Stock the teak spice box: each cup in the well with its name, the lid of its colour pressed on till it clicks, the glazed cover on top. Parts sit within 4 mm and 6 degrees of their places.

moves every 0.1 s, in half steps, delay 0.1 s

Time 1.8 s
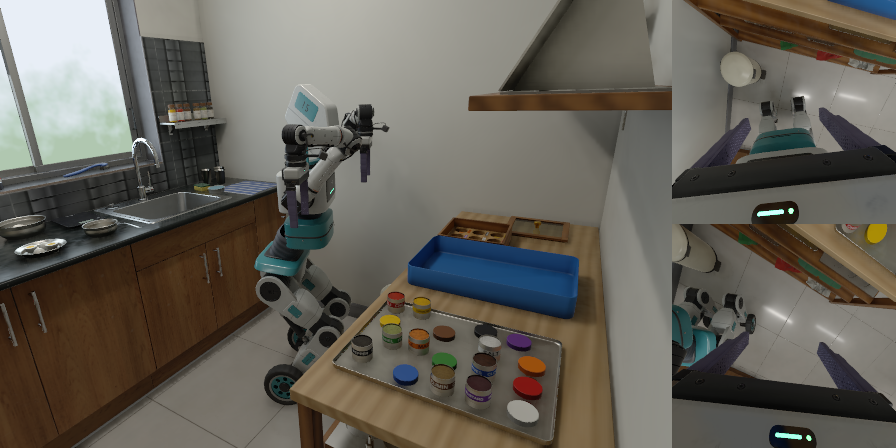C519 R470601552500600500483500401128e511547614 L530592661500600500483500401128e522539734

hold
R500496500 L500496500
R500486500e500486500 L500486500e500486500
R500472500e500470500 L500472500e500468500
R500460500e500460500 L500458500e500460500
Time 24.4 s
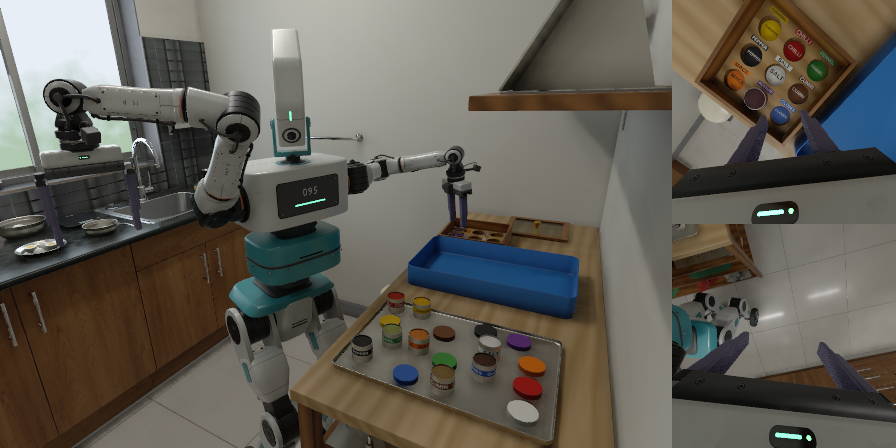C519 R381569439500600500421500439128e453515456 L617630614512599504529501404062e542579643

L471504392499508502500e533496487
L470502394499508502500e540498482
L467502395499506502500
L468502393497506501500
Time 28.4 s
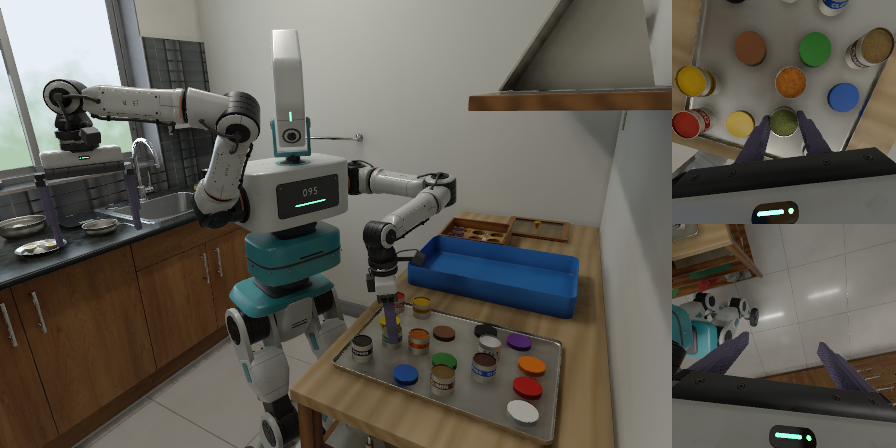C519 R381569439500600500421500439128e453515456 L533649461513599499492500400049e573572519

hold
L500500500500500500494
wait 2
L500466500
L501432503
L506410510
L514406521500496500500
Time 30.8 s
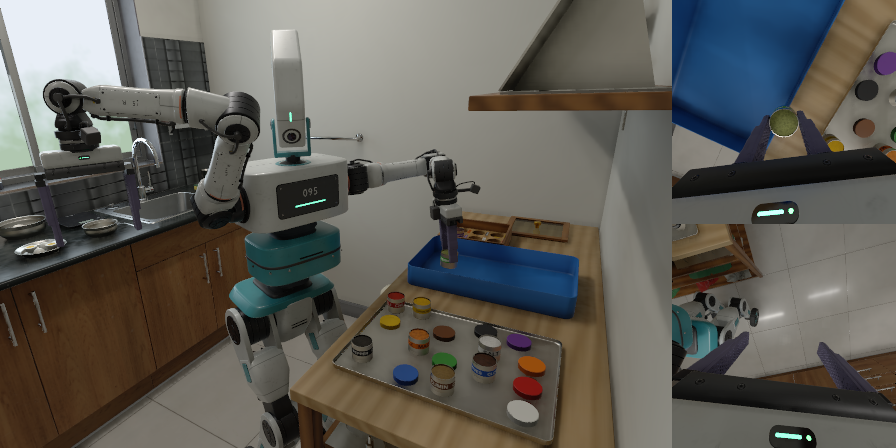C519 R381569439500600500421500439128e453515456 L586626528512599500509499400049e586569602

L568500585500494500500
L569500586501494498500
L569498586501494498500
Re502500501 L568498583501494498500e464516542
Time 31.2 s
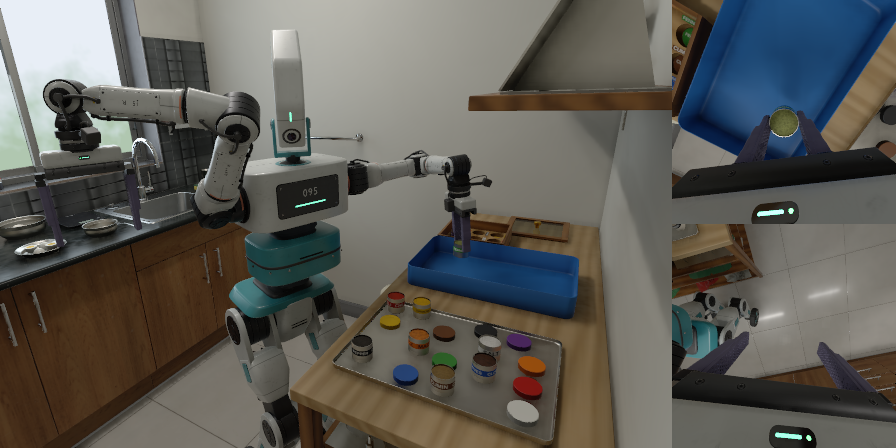C519 R381569439500600500421500439128e453515456 L601626547512599501513499401049e576572619

L568500585501494498500
L568500585503494499500
L568500585503492499500
L568500583501494498500
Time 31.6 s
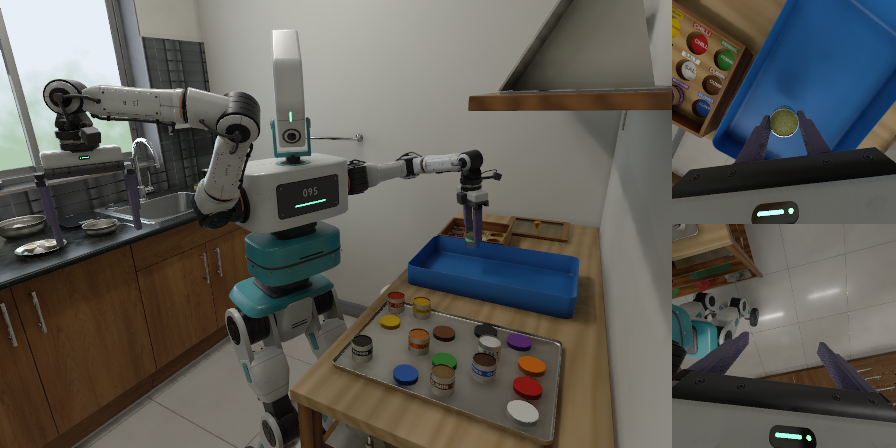C519 R381569439500600500421500439128e453515456 L618626569512599502518500402049e567575628

L568500585501494498500e489508508
L569500586501494498500
L568504583501494498500
L567510580501494498500
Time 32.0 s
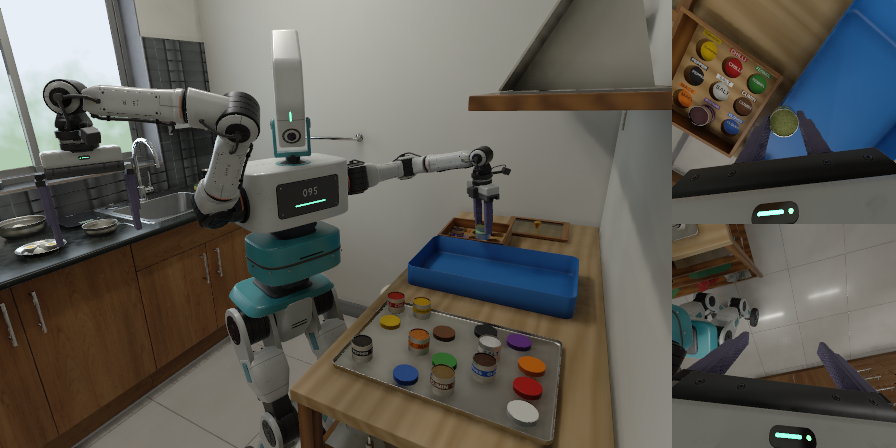C519 R381569439500600500421500439128e453515456 L632626585511599502522499402049e566576629

L559514569501494498500
L547516554
L527510531
hold
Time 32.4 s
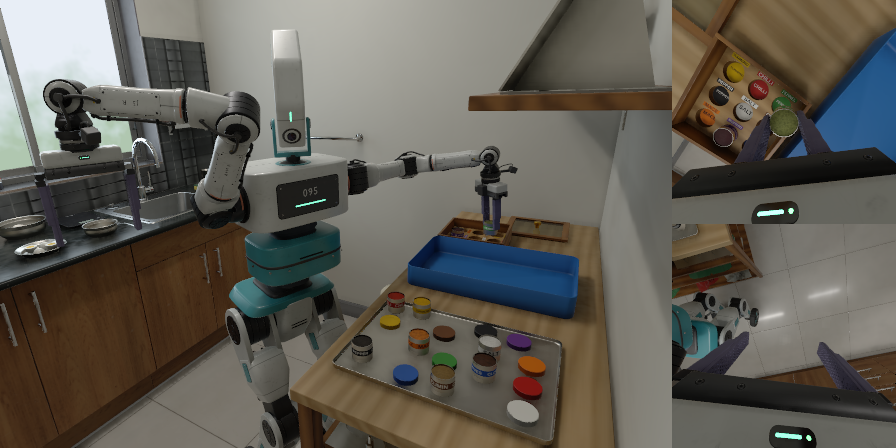C519 R381569439500600500421500439128e453515456 L644630601511599502526499403049e568574628

hold
hold
hold
hold
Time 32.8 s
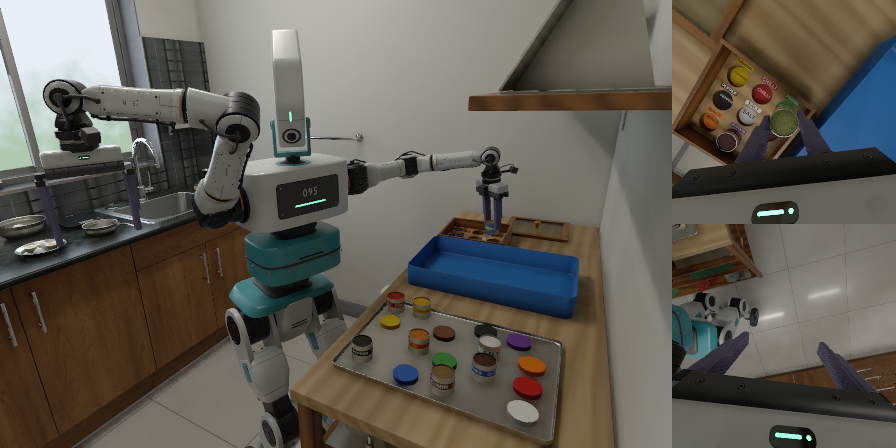C519 R381569439500600500421500439128e453515456 L645630602512599503526499403049e568574627

hold
L500500496
hold
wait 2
L502528501
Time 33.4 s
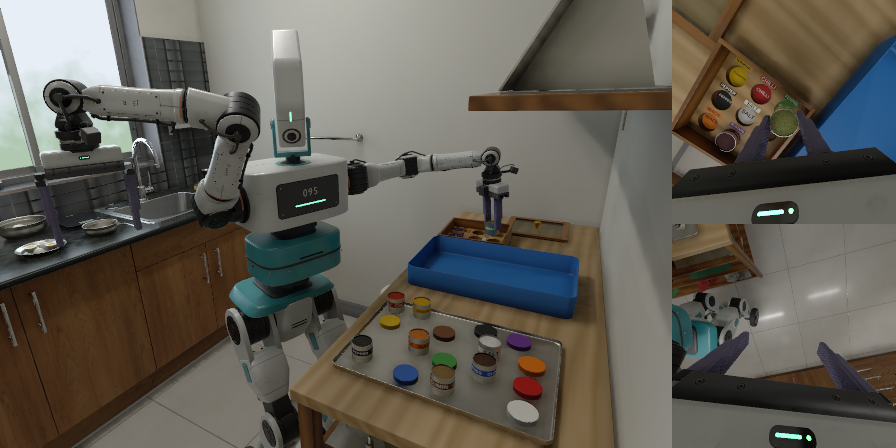C519 R381569439500600500421500439128e453515456 L645630602512599503526499403049e568574627

L504556502e495508502
L503564504
L502556501
L500546500
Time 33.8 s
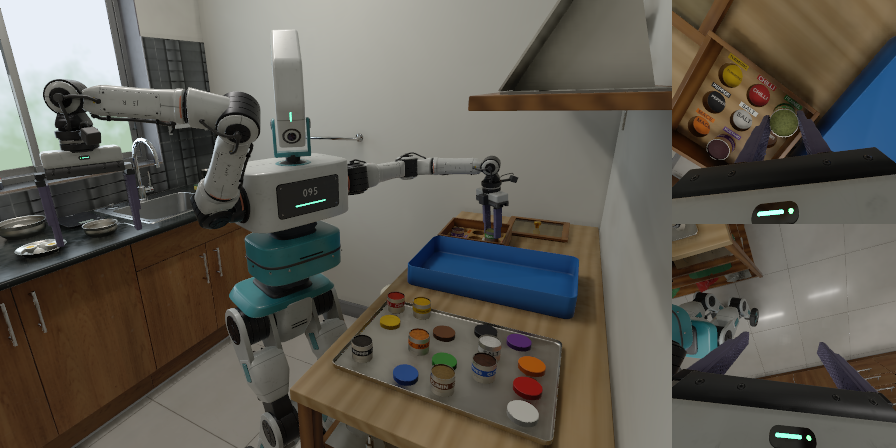C519 R381569439500600500421500439128e453515456 L646640602512599503526500403049e568575627

L500534500501500498510
L500520500501500498507
hold
hold
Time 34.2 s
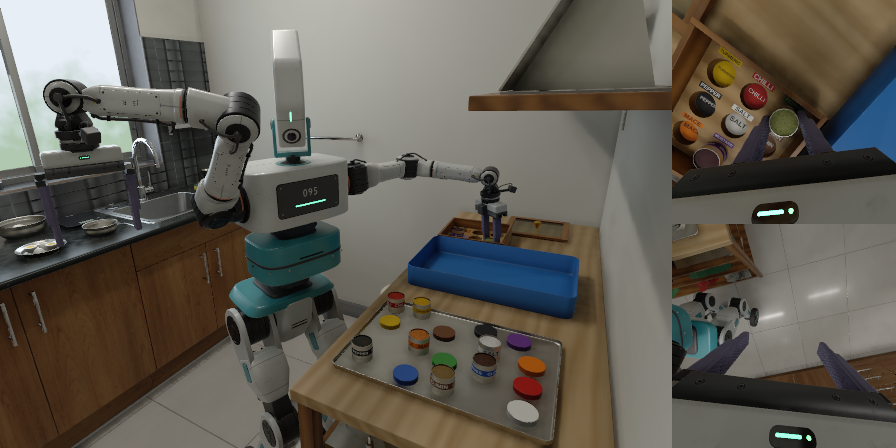C519 R381569439500600500421500439128e453515456 L646648602512599503526500403059e568575628

L500500500
hold
hold
hold
hold
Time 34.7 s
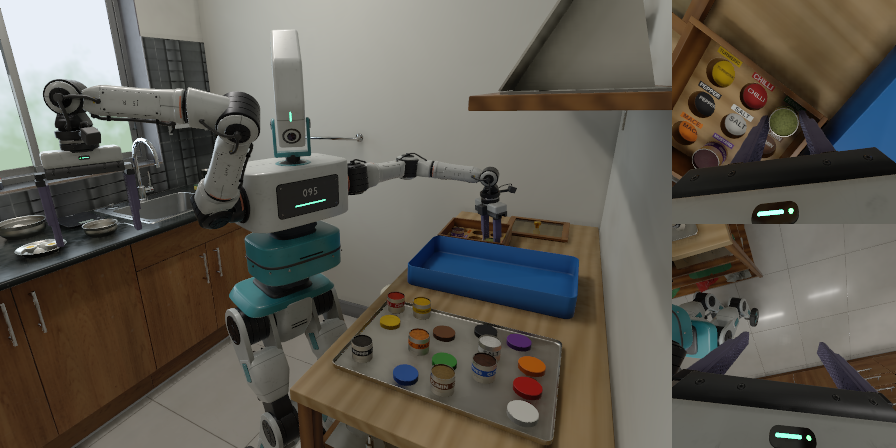C519 R381569439500600500421500439128e453515456 L646648602513599503526500403056e568575628

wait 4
L501468503
L498434499
L489420481500504500500
L481426462500508500506e501502498
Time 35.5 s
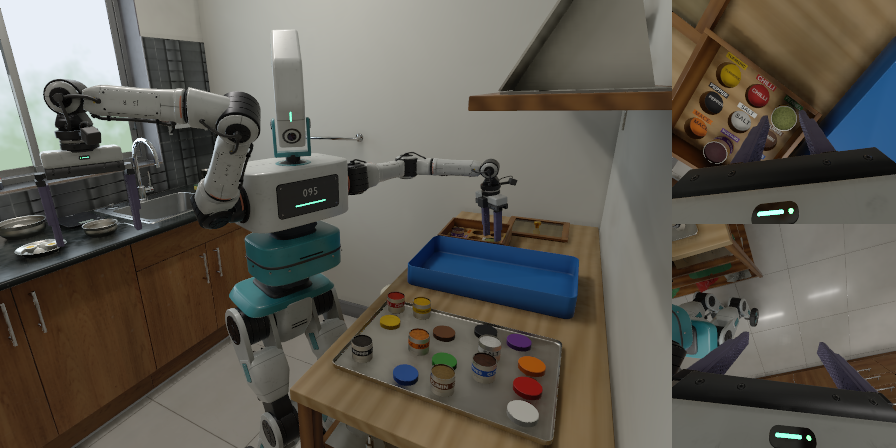C519 R381569439500600500421500439128e453515456 L645636601513599503525499403056e567574628

L469456436501510498500e497506501
L458486414499510497500e500504500
L452502407498510499500e504500496
L451504405500510500500e512498488
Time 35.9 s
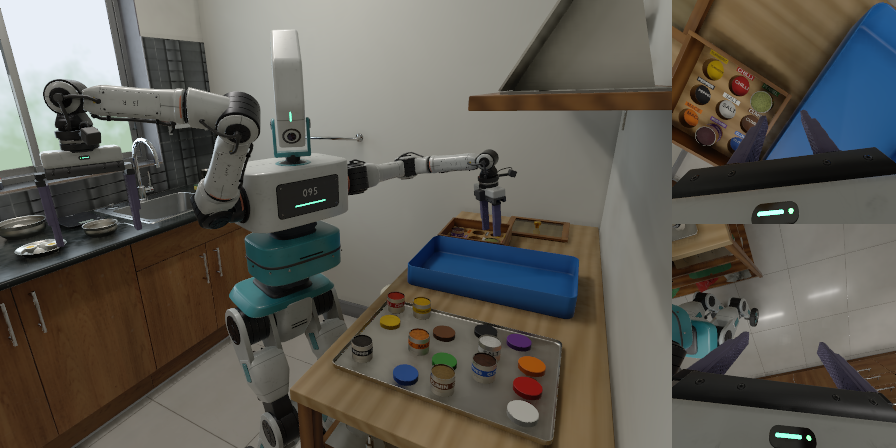C519 R381569439500600500421500439128e453515456 L638630586515599502518499402062e567575628

L452504403499510497500
L451504405498510499500
L451504405498510499500
L452504403498512499500
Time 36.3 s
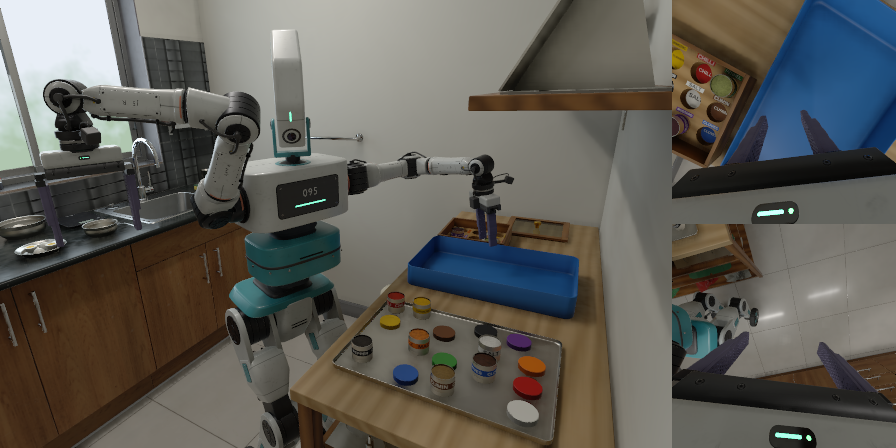C519 R381569439500600500421500439128e453515456 L627631565517599501511499401062e570574625

L451504405498512499500
L453502405500510500500
L453502405501510498500
L453502405499510497500
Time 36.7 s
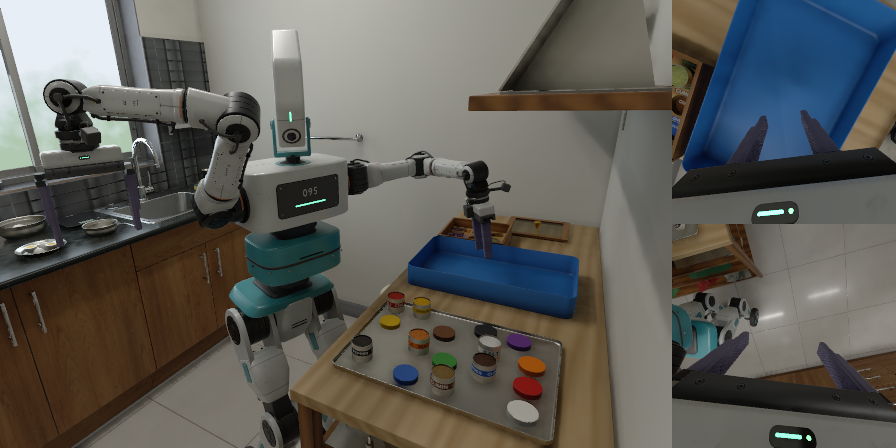C519 R381569439500600500421500439128e453515456 L616632544518598500502499400062e578572616

L453504405498510499500
L451502405498510499500e533486429
L451502405498510499500e531480424
L453502405499512497500e528488416
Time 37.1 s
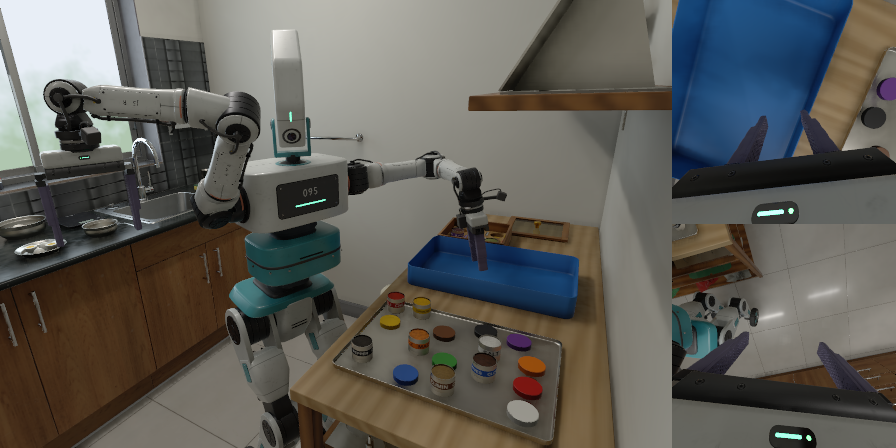C519 R381569439500600500421500439128e453515456 L604632520520598498494499400062e588568597

L453504405499512497500e523488413
L451504405498510499500e517490410
L453502405498510499500
L452504407499510497500
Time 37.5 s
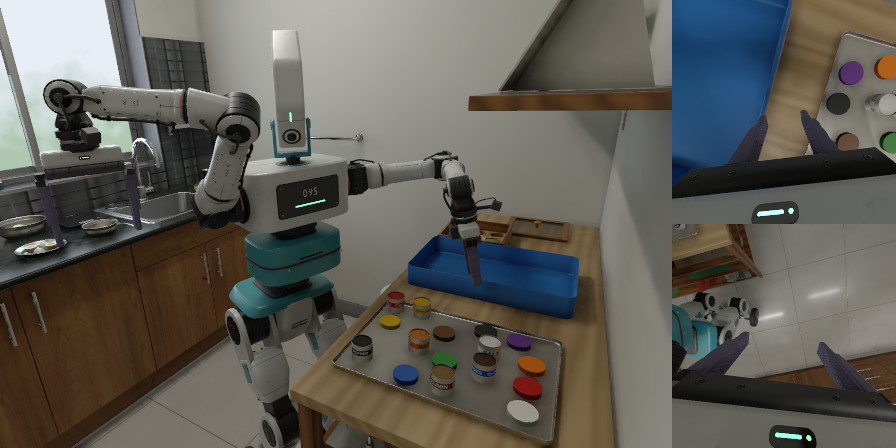C519 R381569439500600500421500439128e453515456 L595633501521598496487499401062e592567581

L453502405499510497500
L451504405498510499500
L451504405498510499500
L453504405497510496500
